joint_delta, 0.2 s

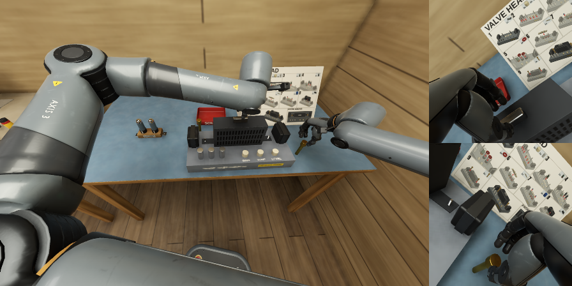R joints 60 87 -72 115 63 -43 41, 606 -292 911, 1 -4 -100, 97 25 0, 31, tips 17 23 123, 26 71 124, 6 71 124, -13 40 67. L joints 96 45 -84 108 63 -85 101, 598 -6 1019, 1 0 -100, -97 -25 -1, 30, tips 17 -23 124, 26 -70 125, 6 -70 124, -13 -40 66. Torso joints 605. Camera 127 15 1357, 65 12 -75, 19 -98 0

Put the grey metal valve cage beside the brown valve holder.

R500500500500500499500501t500500500i499500500m500500500r500500499 L491503495509489505507500t500500500i500500500m500500500r500500500
